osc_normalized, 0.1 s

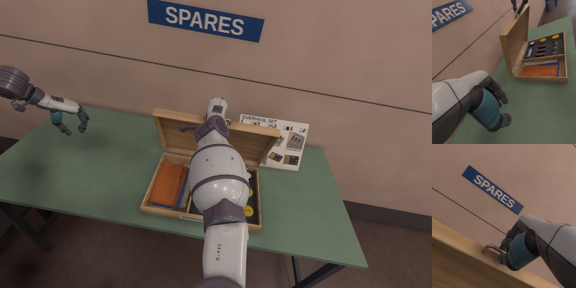R 937 -245 433, 60 20 -78, 73 26 63, 1, tips 22 45 153, 29 64 154, 6 68 154. L 594 229 321, -1 0 -100, -94 34 1, 25, tips 22 -35 153, 30 -81 155, 6 -81 154. Base. Camera 296 -562 928, 67 31 -67, 52 -84 13

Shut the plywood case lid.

[-0.102, -0.051, -0.046, 0.020, -0.029, 0.007, 1.00, 0.001, 0.006, -0.003, 0.000, 0.000, 0.000, 0.000, 0.000, 0.000, 0.000, 0.000, 0.000, 0.000, 0.000, 0.000, 0.58, 0.000, 0.000, 0.000, 0.000, 0.000, 0.000, 0.000, 0.000, 0.000, 0.000, 0.000, 0.000]
